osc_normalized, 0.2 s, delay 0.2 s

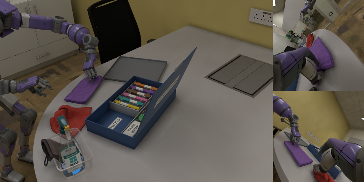R 510 -102 102, 52 37 -77, 62 44 64, 17, tips 15 24 124, 15 69 125, 6 44 74, -10 40 66. L 612 184 16, 34 -8 -94, -1 100 -9, 7, tips 15 -32 122, 16 -63 123, 6 -43 72, -10 -40 64. Base. Camera 1321 -1018 847, -29 78 -56, 95 32 -4

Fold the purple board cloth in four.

[0.000, 0.000, 0.000, 0.000, 0.000, 0.000, 0.64, 0.000, 0.000, 0.000, 0.000, 0.000, 0.000, 0.000, 0.000, 0.000, 0.000, 0.000, 0.000, 0.005, -0.012, -0.007, 0.000, 0.000, 0.000, 1.00, -0.005, 0.004, 0.007, 0.000, -0.004, 0.006, 0.000, 0.000, -0.011, 0.000, 0.000, -0.009, 0.000, 0.000, 0.000]
